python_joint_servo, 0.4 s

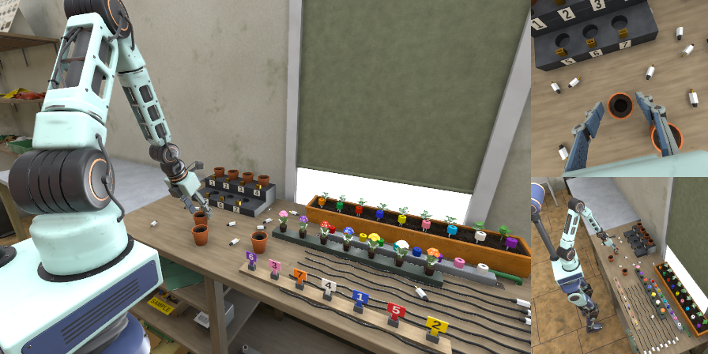R joints -36 32 -12 133 33 -9 -6, 459 149 72, 42 1 -91, 1 -100 0, 71. Torso joints 441. Base. Camera -146 -483 516, 81 47 -35, 50 -87 -1
arm.servo_j([-0.629, 0.563, -0.204, 2.321, 0.569, -0.150, -0.111])
arm.gripper.move(0.071)
torso.move(0.441)
base.move(0.000, 0.000, 0.000)

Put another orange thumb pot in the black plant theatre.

arm.servo_j([-0.583, 0.602, -0.152, 2.316, 0.546, -0.195, -0.093])
